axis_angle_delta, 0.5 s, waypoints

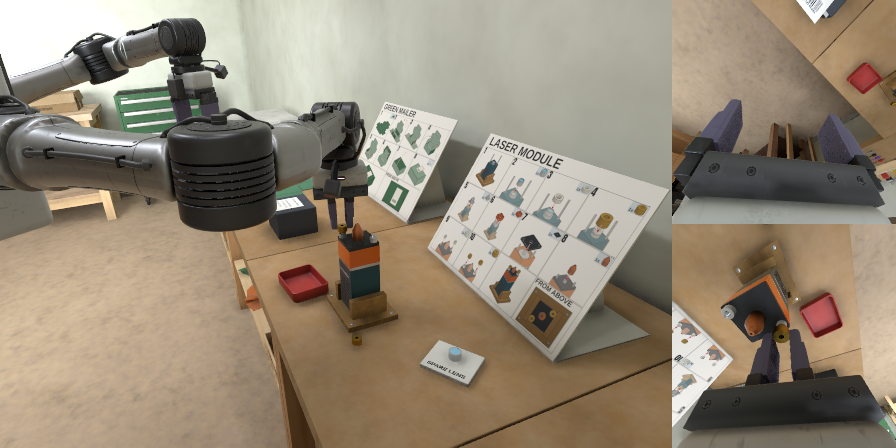R 435 -492 181, 0 0 -100, -70 72 0, 17. L 441 -80 330, 0 0 -100, 0 -100 0, 94. Base. Camera -128 -963 495, 69 60 -40, 63 -77 -6

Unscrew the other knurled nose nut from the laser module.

right position: -1.4 0.3 0.0; rotation: 0.00 0.00 1.00 61.8; gripper: 1.1
left position: -0.1 0.0 0.0
base: 0.0 0.0 0.0
